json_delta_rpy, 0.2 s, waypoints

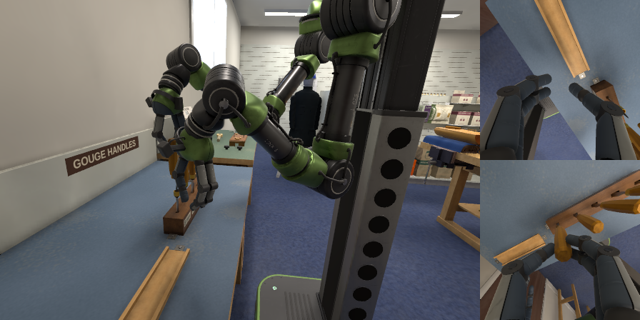R 521 199 1042, -1 -5 -100, -38 -93 5, 13, tips 0 -14 144, 12 17 146, -12 16 146. L 411 369 968, 5 7 -100, 83 -56 0, 27, tips 0 23 146, 12 -21 147, -12 -21 147. Base. Camera 272 802 1185, 8 -96 -28, -99 -10 4

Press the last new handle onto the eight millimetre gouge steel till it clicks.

{"right": {"position": {"x": -7.9, "y": 8.0, "z": -1.8}, "rotation": {"roll": -0.2, "pitch": 0.2, "yaw": 0.0}, "grip": 0.00, "thumb": {"thumb_x": 0.0, "thumb_y": 25.4, "thumb_z": -13.6}, "index": {"index_x": 0.0, "index_y": -23.8, "index_z": -10.9}, "middle": {"middle_x": 0.0, "middle_y": -23.8, "middle_z": -11.8}}, "left": {"position": {"x": 0.3, "y": -0.2, "z": 0.0}, "grip": 0.22, "thumb": {"thumb_x": 0.0, "thumb_y": 0.1, "thumb_z": 0.0}, "index": {"index_x": 0.0, "index_y": -0.6, "index_z": 0.0}, "middle": {"middle_x": 0.0, "middle_y": -0.5, "middle_z": 0.0}}, "base": {"forward": -0.3, "left": -0.1, "turn_left": 0.0}}
